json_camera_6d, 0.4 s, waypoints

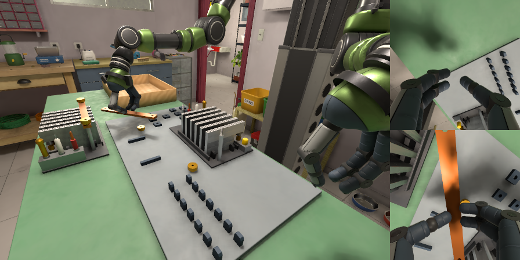R -239 -62 646, 5 87 49, 39 -47 79, 12, tips 0 -14 128, 12 15 130, -12 15 130. L 200 70 266, -2 88 48, -100 -3 1, 16, tips 0 17 146, 12 -17 147, -12 -16 147. Base. Camera 348, 2 -88 -47
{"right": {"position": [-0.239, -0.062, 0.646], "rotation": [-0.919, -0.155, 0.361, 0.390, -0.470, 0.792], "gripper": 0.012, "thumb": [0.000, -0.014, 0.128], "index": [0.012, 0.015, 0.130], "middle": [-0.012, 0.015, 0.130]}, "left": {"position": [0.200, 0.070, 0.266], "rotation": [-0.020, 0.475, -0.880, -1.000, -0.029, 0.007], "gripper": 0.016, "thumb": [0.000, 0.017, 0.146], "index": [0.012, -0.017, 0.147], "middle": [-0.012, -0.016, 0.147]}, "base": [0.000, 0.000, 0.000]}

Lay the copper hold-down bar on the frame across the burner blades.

{"right": {"position": [-0.197, -0.101, 0.624], "rotation": [-0.955, 0.161, -0.248, -0.292, -0.641, 0.710], "gripper": 0.000, "thumb": [0.000, -0.002, 0.120], "index": [0.012, 0.005, 0.125], "middle": [-0.012, 0.005, 0.125]}, "left": {"position": [0.200, 0.069, 0.266], "rotation": [-0.020, 0.475, -0.880, -1.000, -0.029, 0.007], "gripper": 0.016, "thumb": [0.000, 0.017, 0.146], "index": [0.012, -0.017, 0.147], "middle": [-0.012, -0.015, 0.147]}, "base": [0.000, 0.000, 0.000]}
